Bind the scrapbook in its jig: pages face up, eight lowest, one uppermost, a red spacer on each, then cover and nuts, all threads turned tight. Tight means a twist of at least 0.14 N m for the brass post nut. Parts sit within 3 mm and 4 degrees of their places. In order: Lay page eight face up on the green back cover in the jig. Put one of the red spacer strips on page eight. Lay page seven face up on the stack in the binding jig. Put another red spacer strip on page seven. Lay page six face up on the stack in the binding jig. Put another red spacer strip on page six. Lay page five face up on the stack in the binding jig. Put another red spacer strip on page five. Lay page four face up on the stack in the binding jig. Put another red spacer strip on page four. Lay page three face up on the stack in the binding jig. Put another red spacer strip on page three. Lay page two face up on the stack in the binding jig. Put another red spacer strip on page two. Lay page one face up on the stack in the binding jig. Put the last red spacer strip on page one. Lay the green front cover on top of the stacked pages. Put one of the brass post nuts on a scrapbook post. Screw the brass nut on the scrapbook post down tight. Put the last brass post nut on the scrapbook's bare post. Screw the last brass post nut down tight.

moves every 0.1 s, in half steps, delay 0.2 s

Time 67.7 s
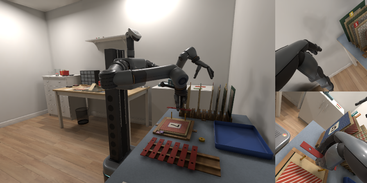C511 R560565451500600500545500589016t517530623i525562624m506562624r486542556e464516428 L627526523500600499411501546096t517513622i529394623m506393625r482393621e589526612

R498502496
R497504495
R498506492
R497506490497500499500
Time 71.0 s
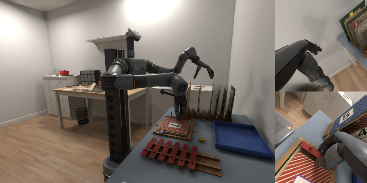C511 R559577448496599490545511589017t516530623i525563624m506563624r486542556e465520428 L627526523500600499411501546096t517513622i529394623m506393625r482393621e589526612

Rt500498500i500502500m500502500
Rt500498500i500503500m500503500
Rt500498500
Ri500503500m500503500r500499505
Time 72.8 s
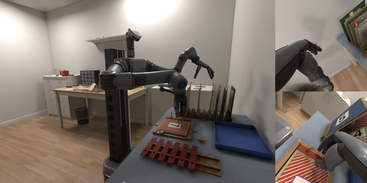C511 R559570447496599489550511586024t517527623i525567625m506566624r487540567e463516428 L627526523500600499411501546096t517513622i529394623m506393625r482393621e589526612

R498440501501538497500t500503499i500498499m500498499r500500499
R500438500503538496500t500500501i500499500m500499500r500499500e471450501
R500438500503538496500t500501500r500499500
R500436500501538497500t500505499i500497500m500498500r500500499
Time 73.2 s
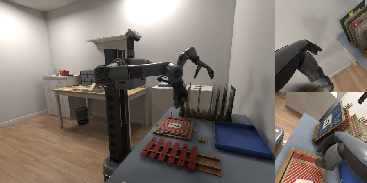C511 R559557448495600491571509570018t517529623i525563624m506563624r487540566e457506428 L627526523500600499411501546096t517513622i529394623m506393625r482393621e589526612

R500438500501538497500t500501500i500500501m500500501r500501500
R500438500501538497500t500503500i500499500m500499500r500501500
R500440500501538497500t500498501i500501500m500501500r500500501
R504438500501538497500
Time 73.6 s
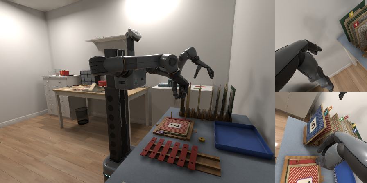C511 R559543448496600494588507547015t517532623i525562625m506562625r487540566e451497430 L627526523500600499411501546096t517513622i529394623m506393625r482393621e589526612

R515438503503538496500i500501500
R532438506503538496500
R554446508501536497500
R574460513501534497500
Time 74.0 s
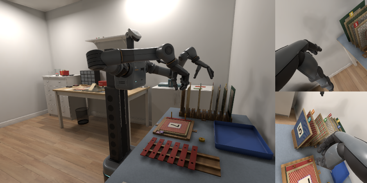C511 R561530448497600496598504520016t517530624i525563625m506563624r487540567e453494430 L627526523500600499411501546096t517513622i529394623m506393625r482393621e589526612

R591476518501534497500
R600492523501530497500
R603502525499528498500
R604506523499528498500
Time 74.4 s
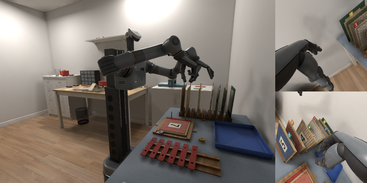C511 R578522451498600498600502494016t517530624i525563625m506563624r487540567e476503427 L627526523500600499411501546096t517513622i529394623m506393625r482393621e589526612

R606506522501528497500
R606508522500528496500
R606508522500528496500
R600508520500526496500e591492550
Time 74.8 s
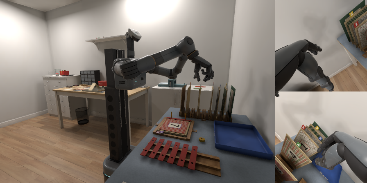C511 R600523456498600499597502474017t517530624i525563625m506563624r487540567e500506433 L627526523500600499411501546096t517513622i529394623m506393625r482393621e589526612

R583508518499522498500e574486547
R557506511499514498500
R531504504501508497500
R513502500
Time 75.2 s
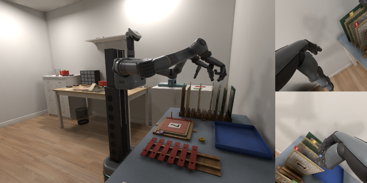C511 R620524460499600499590501457017t517530624i525563625m506563624r487540567e516504442 L627527524500600499411501546096t517513622i529394623m506393625r482393621e589526612

hold
hold
hold
R499512498
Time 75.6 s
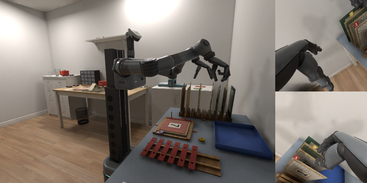C511 R623524460500600500589500455017t517530624i525563625m506563624r487540567e518504444 L627526523500600499411501546096t517513622i529394623m506393625r482393621e589526612

R498524496
R497534495
R498536496t500503500i500497500m500498500
R499534498t500505500i500495500m500496500
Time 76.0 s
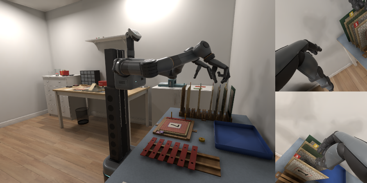C511 R622529460500600500589500455017t517530624i525563625m506563624r487540567e517506443 L627526523500600499411501546096t517513622i529394623m506393625r482393621e589526612

R498532501t500505500m500496500
R496526502t500505500i500495500m500495500
R495520503t500505500i500495500m500495500
R495512503t500505500i500495500m500495500
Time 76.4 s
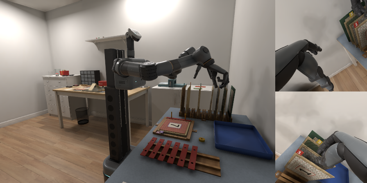C511 R622535459500600500589500455008t517535624i525558625m506559624r487540567e516509442 L627526523500600499411501546096t517513622i529394623m506393625r482393621e589526612

R496506502t499500500i500499500m500495500
Rt500506498i500497499m500498499
R501502497t502516494i499492497m500495497r500500498
R501486493t503525489i499488495m500491494r500500497
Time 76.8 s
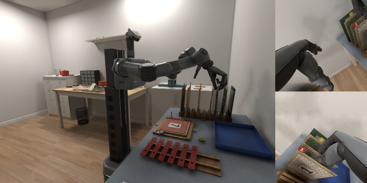C511 R621537460501600500589499455003t517536624i524555625m506555625r487540567e515510442 L627526523500600499411501546096t517513622i529394623m506393625r482393621e589526612

R499466485t503526488i499487494m500490494
R492446471i499486494m500489494r500500497
R483438455t504525489r500500497
R472438438r500500497
